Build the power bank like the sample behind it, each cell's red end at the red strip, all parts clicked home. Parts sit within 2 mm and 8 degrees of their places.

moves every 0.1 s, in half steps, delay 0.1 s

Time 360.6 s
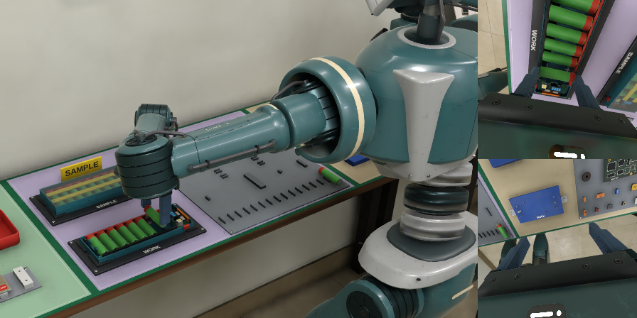C531 R609679662499600498582501558110e681638654 L467722563501600500441500581063e470647490

L500512500
L501512498
L502508496
L501508498
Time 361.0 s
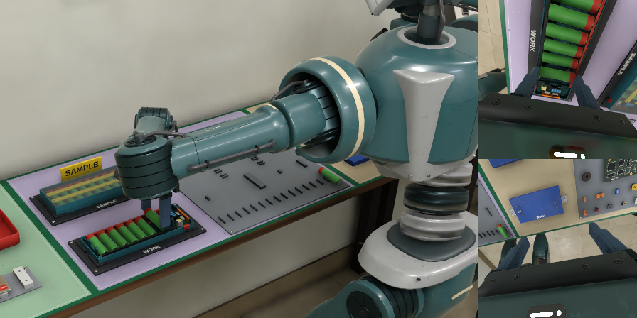C531 R609679662499600498582501558110e681638654 L467724563501600500441501581063e470648490

L501510498
L502512501
L499510502
L499506502
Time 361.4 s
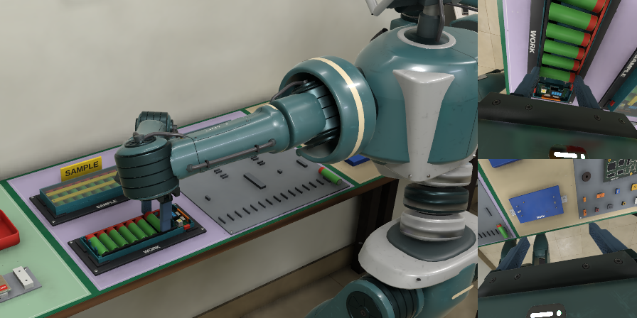C531 R609679662499600498582501558110e681638654 L467726563501600500441500581063e470649491

hold
hold
L500500500500500500510
L500500500500500500505
